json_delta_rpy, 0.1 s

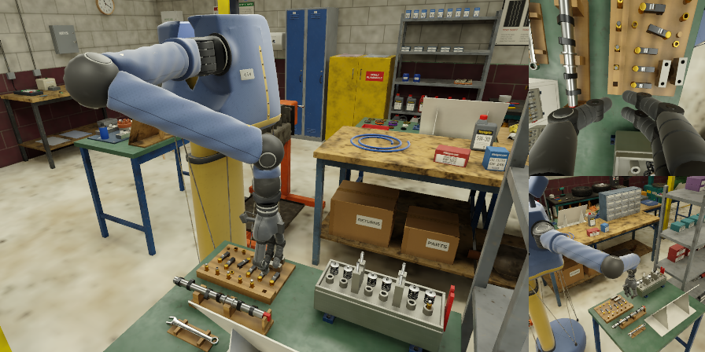R 604 -479 119, 1 0 -100, -21 98 -1, 15, tips 0 -19 177, 15 18 178, -15 18 178. Camera 1124 -1098 763, -59 70 -41, 77 64 -2

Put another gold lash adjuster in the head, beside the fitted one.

{"arm": {"position": {"x": -12.6, "y": -4.7, "z": -9.8}, "rotation": {"roll": -0.3, "pitch": 0.1, "yaw": 0.0}}}
